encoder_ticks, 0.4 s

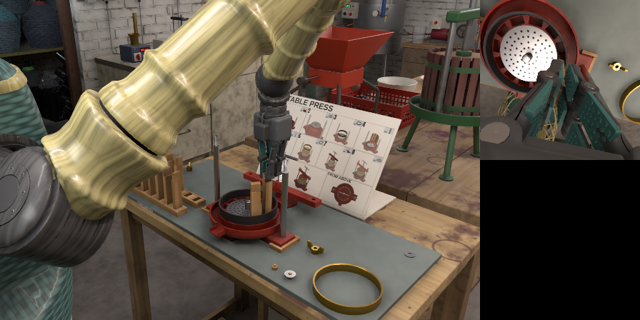R joints 139 29 28 112 -53 -51 57, 686 -200 193, 0 1 -100, -20 -98 -1, 6. Torso joints 632. Base. Camera -211 -692 652, 77 50 -39, 55 -84 0
3632,2380,2364,3326,1440,1468,2700,6,632,0,0,2048

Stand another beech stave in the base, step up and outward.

3619,2372,2352,3333,1427,1499,2711,0,632,0,0,2048
